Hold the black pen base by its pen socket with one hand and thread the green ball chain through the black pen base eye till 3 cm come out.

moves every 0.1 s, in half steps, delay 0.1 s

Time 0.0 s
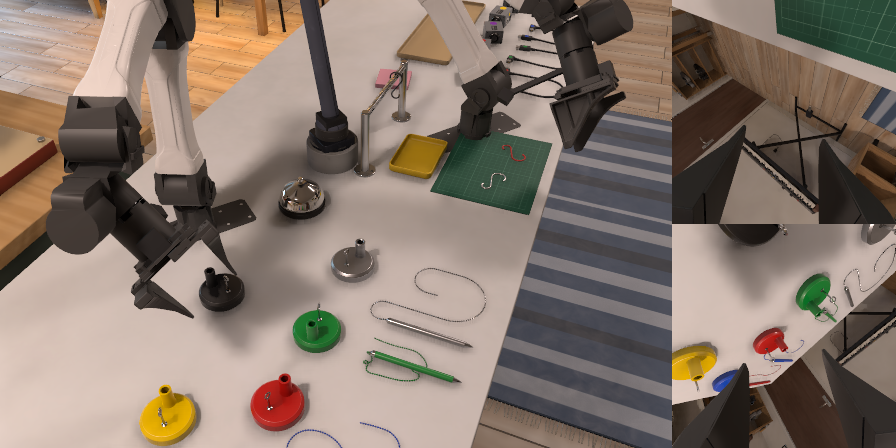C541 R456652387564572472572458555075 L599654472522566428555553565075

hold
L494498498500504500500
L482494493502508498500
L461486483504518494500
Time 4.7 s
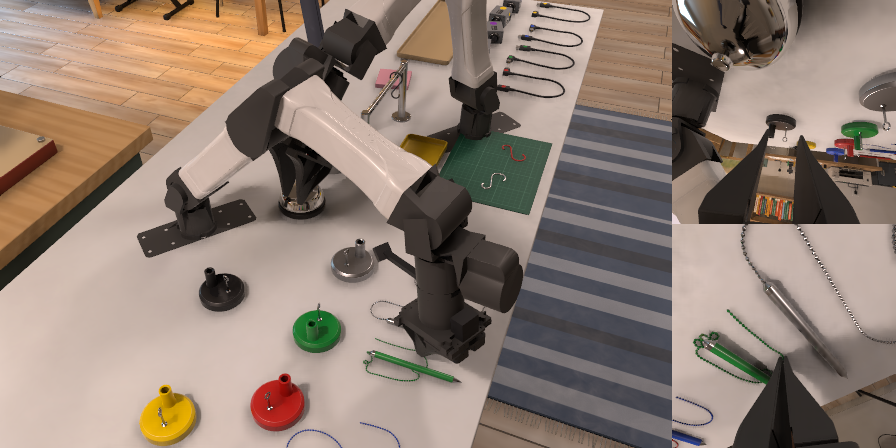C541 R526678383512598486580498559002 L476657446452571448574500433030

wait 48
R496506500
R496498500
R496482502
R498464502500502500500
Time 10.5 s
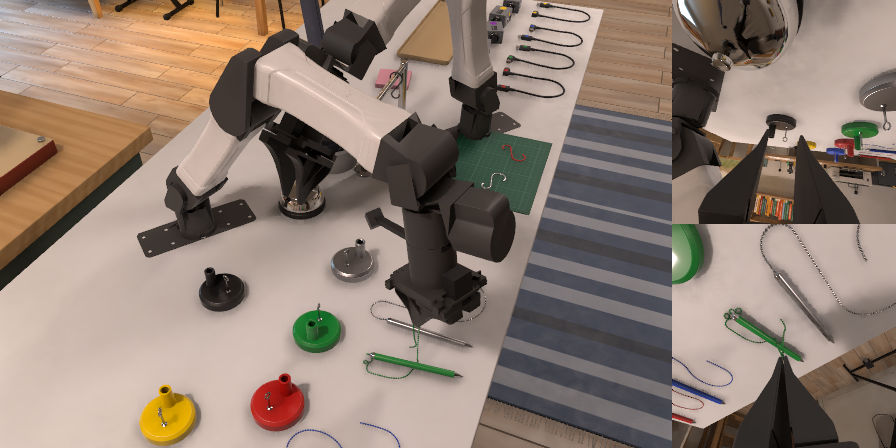C541 R523657383518596478582498558002 L476657446452571448574500433030

R464410497485504487500 L489502491
R460414497485506487500 L477502482
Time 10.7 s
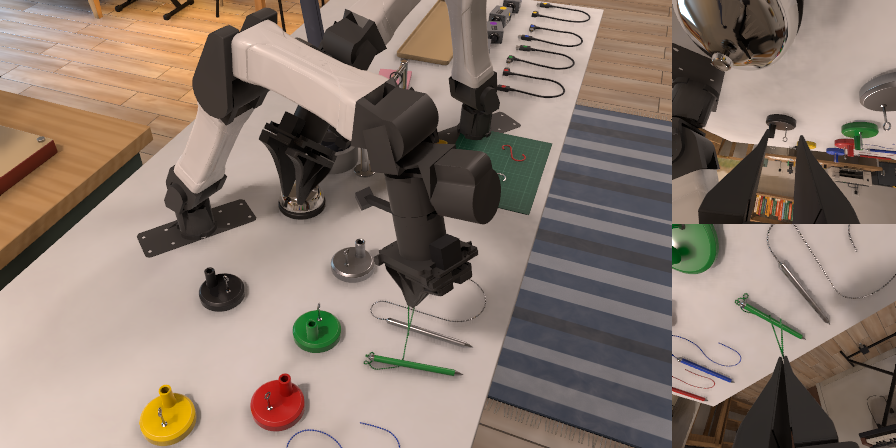C541 R520649383522594473582497557002 L476657445453571448574500433030

R450420498485504489500 L460500467498502500500
R444422498483504489500 L447500452498502502500
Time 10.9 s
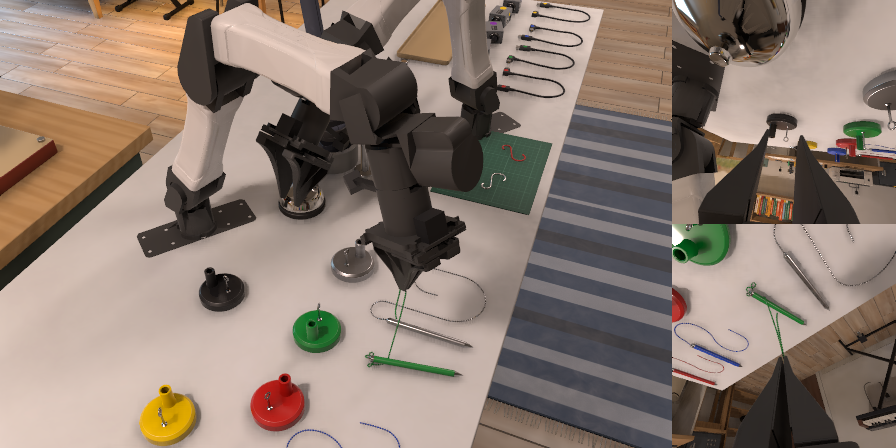C541 R516641382526591468583496555002 L474657443452571448574500433030

R438426500483504487500 L438498441
R436430499485504487500 L436500435500502500500
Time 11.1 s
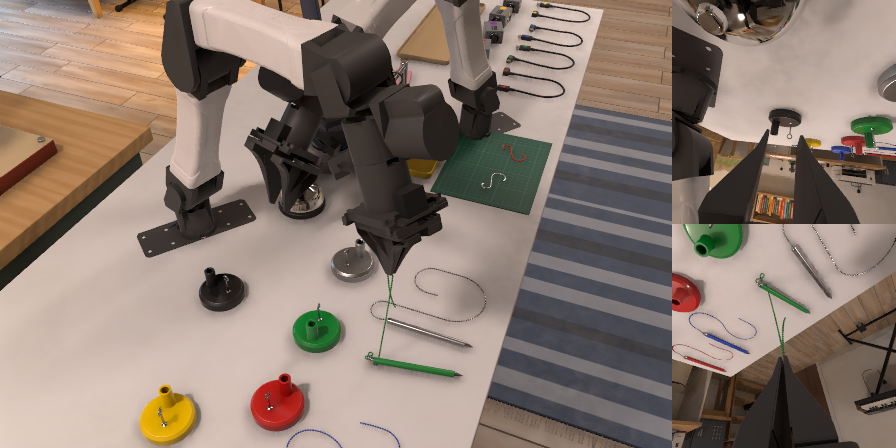C541 R511634382529588463584496555002 L468657438451570447574500432030

R438440502485504489500 L435502433498502500500
R444450502487502491500 L437506433
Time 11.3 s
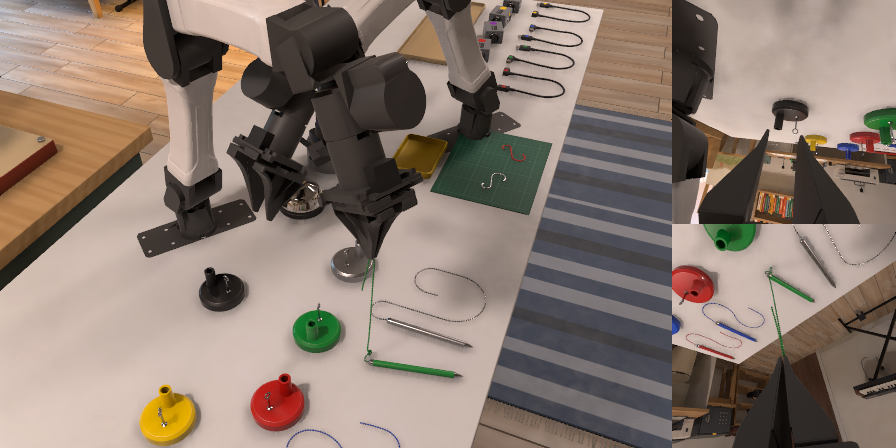C541 R505627382532585458584495554002 L462656432451569447573500432030

R458466505490502493500 L440512436500502500500
R470478502494502494500 L444516438
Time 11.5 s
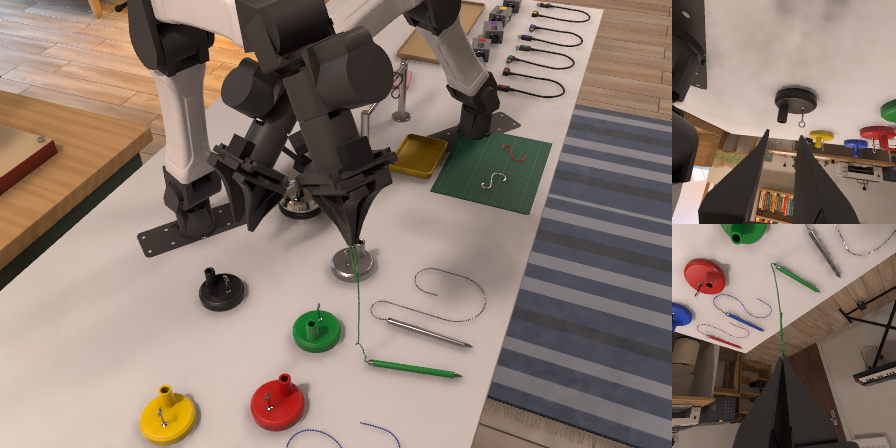C541 R500623382534583455585495553002 L455656426450568447573500432030

R486490501 L459522453
L474524470
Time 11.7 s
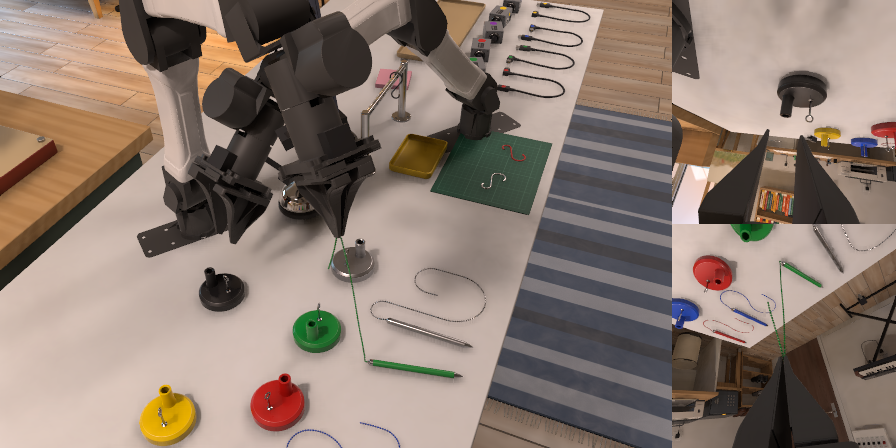C541 R498622383535581453585494552002 L450657420449568447573500431030

L489520487
hold
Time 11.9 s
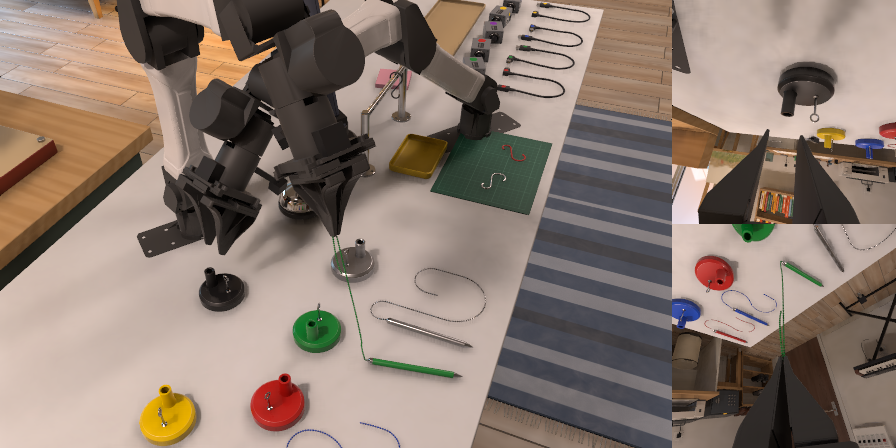C541 R497622382535581453585494552002 L448659418450568447573500431030

L500506498500502500500
hold
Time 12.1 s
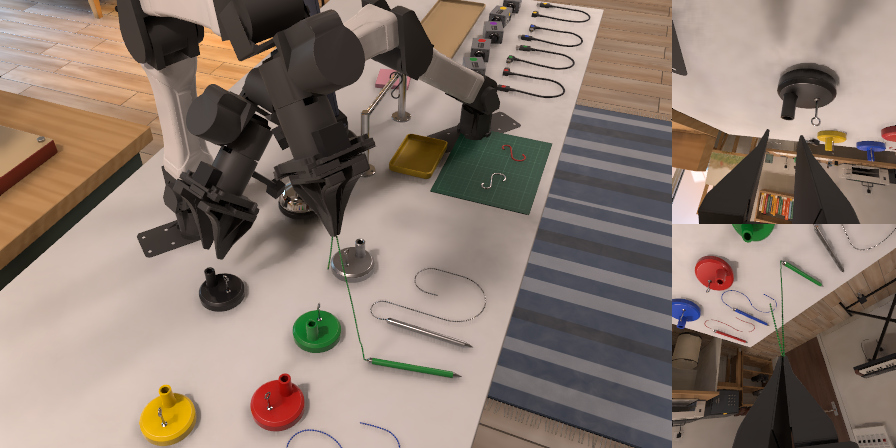C541 R497622382535581453585494552002 L448659418450568447573500431030

hold
hold
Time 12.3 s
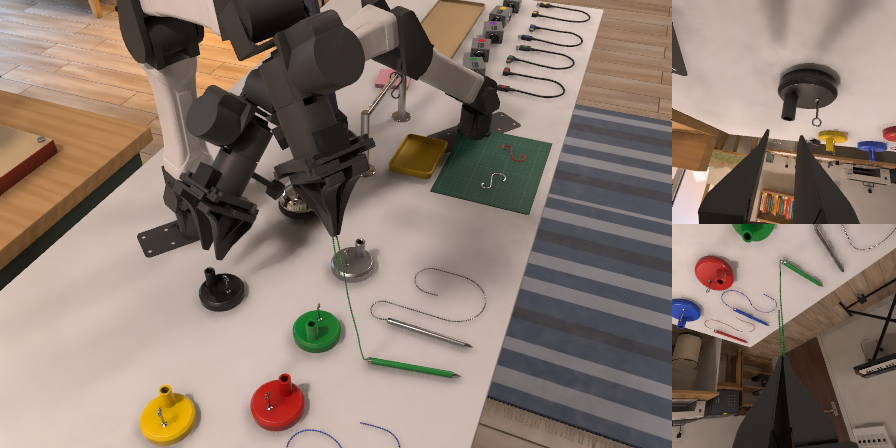C541 R497622382535581453585494552002 L448659418449568447572500431030

hold
hold
